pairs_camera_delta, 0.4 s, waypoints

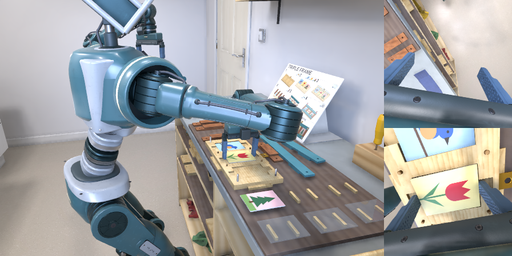R 170 94 1044, -1 92 40, 98 -8 21, 101. L -182 -296 1287, 3 94 35, -87 -15 47, 110. Base. Camera 515, -2 -93 -36

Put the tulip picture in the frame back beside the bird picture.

R: position x=+1 y=+3 z=+0 rotation rx=-1.2 ry=+0.5 rz=-1.2 grip=-10 | L: rotation rx=-0.1 ry=+0.5 rz=-0.1 | base forward=+0 left=+0 turn_left=+0.0
